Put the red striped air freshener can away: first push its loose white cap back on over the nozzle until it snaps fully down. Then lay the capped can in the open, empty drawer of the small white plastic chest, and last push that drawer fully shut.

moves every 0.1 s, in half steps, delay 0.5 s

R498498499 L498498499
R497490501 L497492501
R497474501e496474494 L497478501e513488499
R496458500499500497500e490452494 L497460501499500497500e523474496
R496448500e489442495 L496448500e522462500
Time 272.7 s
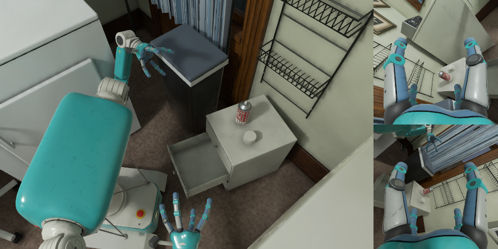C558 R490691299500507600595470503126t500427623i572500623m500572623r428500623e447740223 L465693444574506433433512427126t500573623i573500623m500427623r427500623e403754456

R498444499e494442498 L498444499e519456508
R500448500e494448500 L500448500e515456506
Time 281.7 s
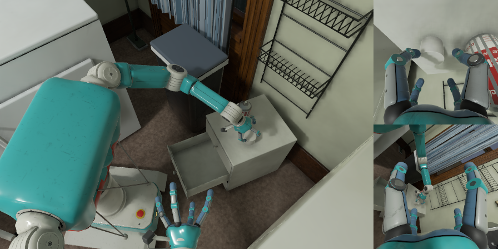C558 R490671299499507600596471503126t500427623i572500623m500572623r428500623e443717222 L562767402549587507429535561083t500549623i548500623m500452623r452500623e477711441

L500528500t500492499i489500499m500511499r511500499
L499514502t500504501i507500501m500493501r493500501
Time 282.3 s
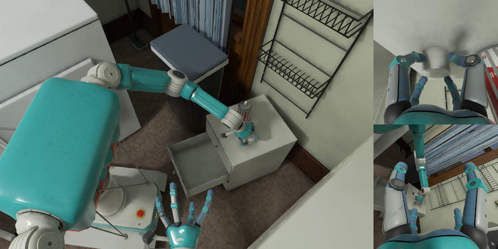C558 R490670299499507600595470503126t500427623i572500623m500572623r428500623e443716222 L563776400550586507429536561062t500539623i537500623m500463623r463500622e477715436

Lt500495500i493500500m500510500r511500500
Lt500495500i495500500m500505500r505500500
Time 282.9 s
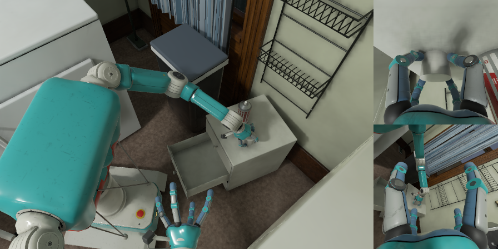C558 R490671299499507600596471503126t500427623i572500623m500572623r428500623e443717222 L563778400549587507429535561061t500537623i538500623m500462623r463500623e477716435

Lt500467483i456500473m500544474r543500474
Lt500469484i457500475m500542476r542500476
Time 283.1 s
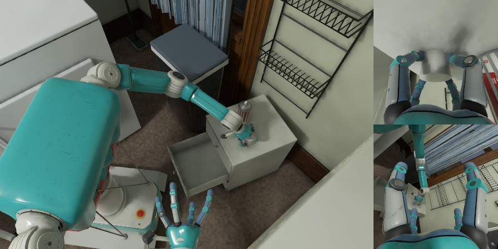C558 R490671299499507600596471503126t500427623i572500623m500572623r428500623e443717222 L563778400549587507429536561059t500536624i537500623m500463624r464500624e477716435

Lt500470485i458500476m500541477r541500477
Lm500541478
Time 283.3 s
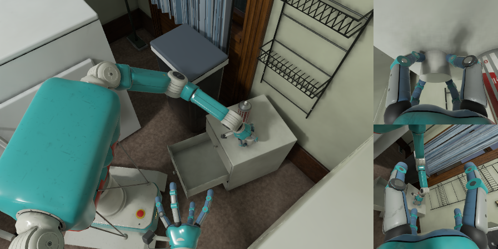C558 R490671299499507600596471503126t500427623i572500623m500572623r428500623e443717222 L563778400549587507429535561055t500534623i535500623m500465623r466500623e477716435

hold
L500496500t500470486i459500477r540500478
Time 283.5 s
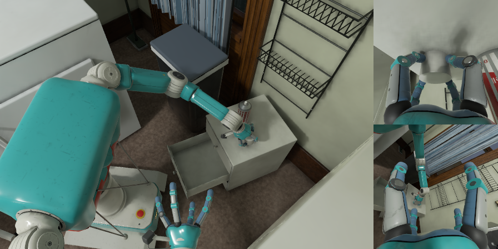C558 R490671299499507600596470503126t500427623i572500623m500572623r428500623e443717222 L563778400549587507429535561053t500533622i534500622m500466622r467500622e477716435

L500482500
L500462500500500500500
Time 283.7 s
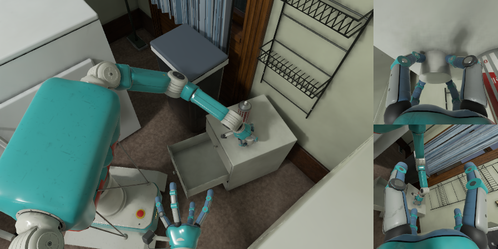C558 R490671299499507600596471503126t500427623i572500623m500572623r428500623e443717222 L563778400549587507429535561053t500533622i534500622m500466622r467500622e477716435

L500438500e510472517
L501418498499500502500
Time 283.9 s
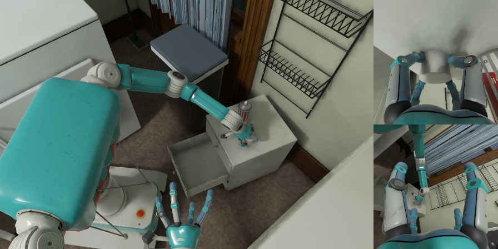C558 R490671299499507600596471503126t500427623i572500623m500572623r428500623e443717222 L563778400549587507429535561053t500533622i534500622m500466622r467500622e477716435

L501400498
L500392500500500504500
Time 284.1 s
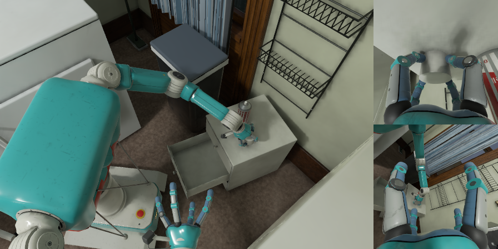C558 R490671299499507600596471503126t500427623i572500623m500572623r428500623e443717222 L563777400549587507429535561053t500533622i534500622m500466622r467500622e477715435

L501386503m500540479r540500479
L498388506498500504500
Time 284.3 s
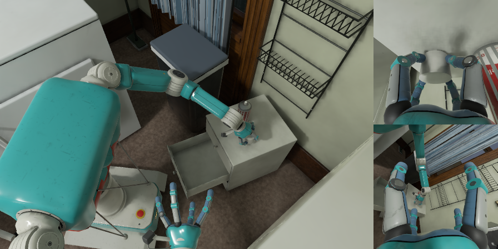C558 R490671299499507600596470503126t500427623i572500623m500572623r428500623e443716222 L563771400549587507429535561053t500533622i534500622m500466622r467500622e478713438

L494404526498500504500
L490420552498500504500
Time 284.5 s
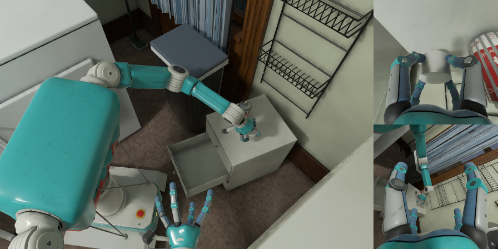C558 R490671299499507600596470503126t500427623i572500623m500572623r428500623e443716222 L563761400549587507429535561053t500533622i534500622m500466622r467500622e479708440

L486454576500500504500
L483482590
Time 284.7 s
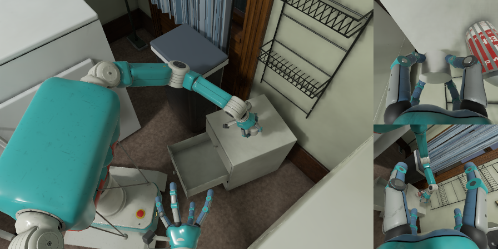C558 R490671299499507600596471503126t500427623i572500623m500572623r428500623e443716222 L563752400547588507428534561053t500533622i534500622m500466622r467500622e480706441

L482498592499500502500
L484500582499500502500
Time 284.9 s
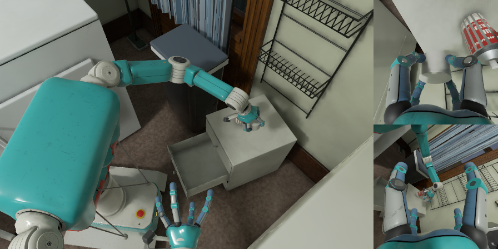C558 R490671299499507600596471503126t500427623i572500623m500572623r428500623e443716222 L563741401547588507428533561053t500533622i534500622m500466622r467500622e482701443

L487500557
L492500536
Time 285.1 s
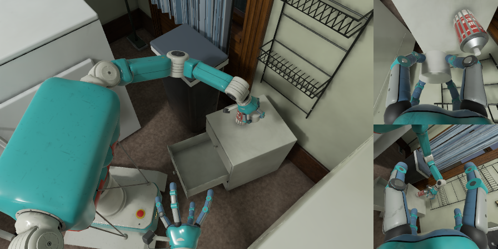C558 R490671299499507600596471503126t500427623i572500623m500572623r428500623e443716222 L562733408545589506428532561053t500533622i534500622m500466622r467500622e481697447

L496498520e493490512
L498498510
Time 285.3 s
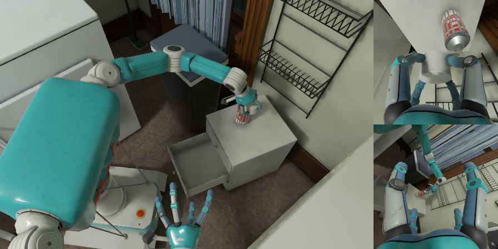C558 R490671299499507600596471503126t500427623i572500623m500572623r428500623e443716222 L559733420544590506427531561053t500533622i534500622m500466622r467500622e475695456

L498496504
hold
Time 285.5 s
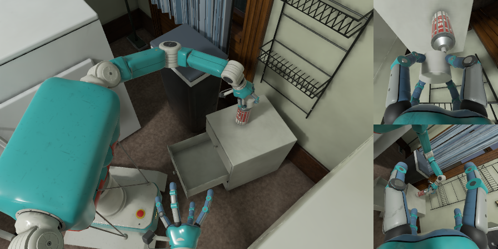C558 R490671299499507600596471503126t500427623i572500623m500572623r428500623e443716222 L558734427543590506427531561053t500533622i534500622m500466622r467500622e472694460

hold
hold
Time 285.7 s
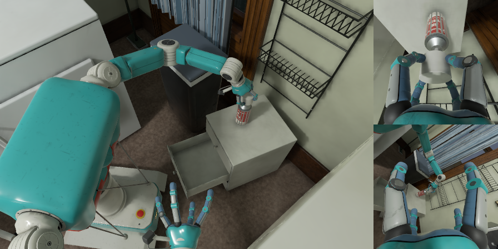C558 R490671299499507600596471503126t500427623i572500623m500572623r428500623e443716222 L558734429543590506427531561053t500533622i534500622m500466622r467500622e472694461

L498512499
L496528498497500501500
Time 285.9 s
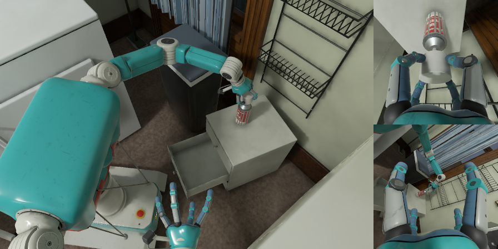C558 R490671299499507600596471503126t500427623i572500623m500572623r428500623e443716222 L558734429543590506427531561053t500533622i534500622m500466622r467500622e471692462

L496540500
L496538500
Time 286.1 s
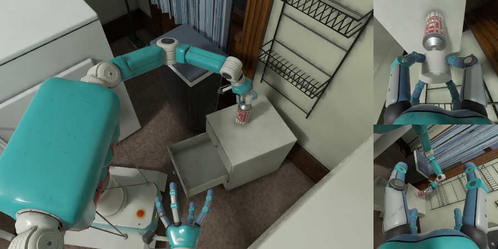C558 R490671299499507600596471503126t500427623i572500623m500572623r428500623e443716222 L558734429543590506427531561053t500533622i534500622m500466622r467500622e471692462

L498532499
L498524499
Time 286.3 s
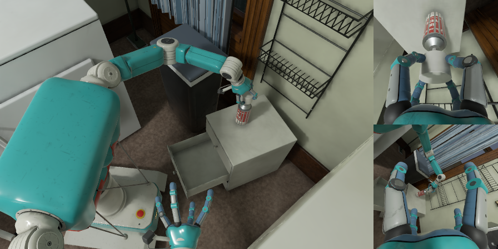C558 R490671299499507600596471503126t500427623i572500623m500572623r428500623e443716222 L558734429543590507427531561053t500533622i534500622m500466622r467500622e471692462

L500518500
L500516500
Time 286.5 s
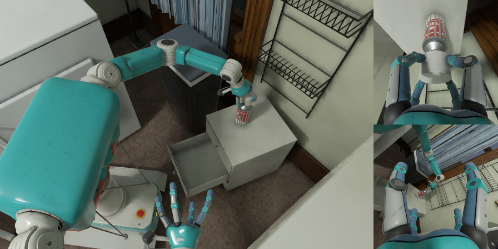C558 R490671299499507600596471503126t500427623i572500623m500572623r428500623e443716222 L557738429543590506427531560053t500533622i534500622m500466622r467500622e471694462

L497518501
L497522501
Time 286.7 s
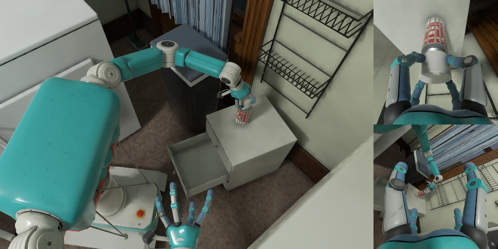C558 R490671299499507600596471503126t500427623i572500623m500572623r428500623e443716222 L557742429543590505427531560053t500533622i534500622m500466622r467500622e470696461

L497522501
hold
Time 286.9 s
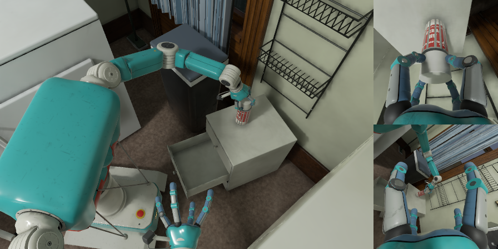C558 R490671299499507600596471503126t500427623i572500623m500572623r428500623e443716222 L557745429543590505427531560053t500533622i534500622m500466622r467500622e470697461

Lm500541478r541500478
hold
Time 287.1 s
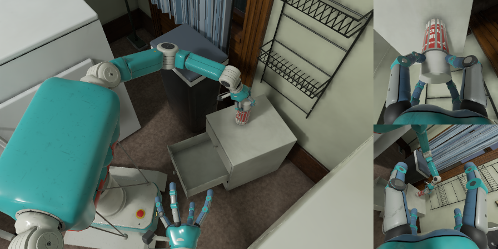C558 R489670299499507600595470503126t500427623i572500623m500572623r428500623e443716222 L557746429543590505427532560053t500533622i534500622m500466622r467500622e470698461

L497518501
L497506501
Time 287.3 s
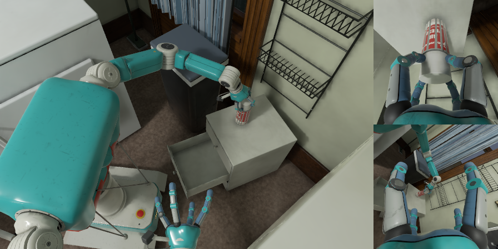C558 R489670299499507600595470503126t500427623i572500623m500572623r428500623e443716222 L557746429544590505427532560054t500533622i534500622m500466622r466500622e470698460

L497494501
L497486501
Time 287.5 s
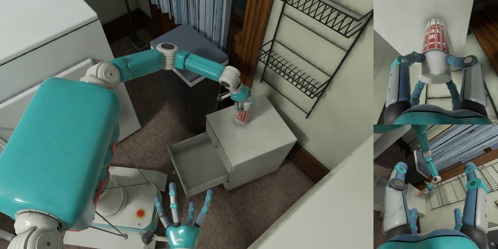C558 R489671299499507600595470503126t500427623i572500623m500572623r428500623e443716222 L557746429544590505427532560054t500533622i534500622m500466622r466500622e470698460

L497480501
L500478500
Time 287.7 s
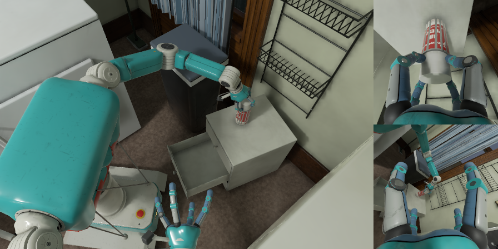C558 R489671299499507600595470503126t500427623i572500623m500572623r428500623e443716222 L557746429543590505427532560053t500533622i534500622m500466622r466500622e470698460

hold
hold
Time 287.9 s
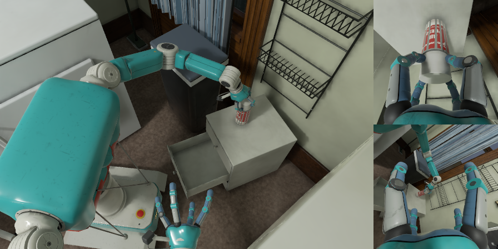C558 R490671299499507600596471503126t500427623i572500623m500572623r428500623e443717222 L557746429543590506427531560053t500533622i534500622m500466622r467500622e470698460

hold
R498498499 L500502500
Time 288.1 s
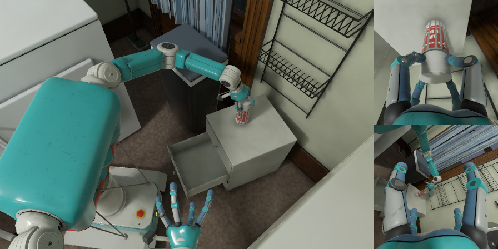C558 R490671299499507600596471503126t500427623i572500623m500572623r428500623e443717222 L557745429542591506426530560053t500533622i534500622m500466622r467500622e470698461

L498510499
L498510499
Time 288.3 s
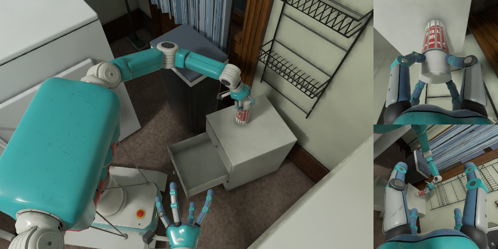C558 R490670299499507600596470503126t500427623i572500623m500572623r428500623e443716222 L557744429543590505427531560053t500533622i534500622m500466622r467500622e470697461

L498502499t500477491i467500486m500532486r532500486
Lt500492498i488500497m500512497r512500497
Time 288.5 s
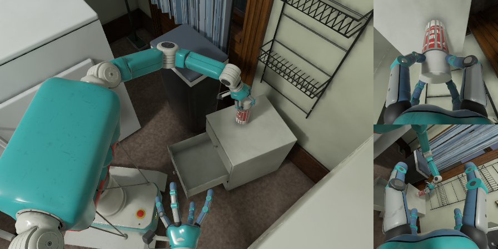C558 R490671299499507600596470503126t500427623i572500623m500572623r428500623e443716222 L557744429543590505427531560053t500533622i534500622m500466622r467500622e470697461

Lt500501500i501500500m500499500r499500500
Lt500502500i502500500m500498500r498500500
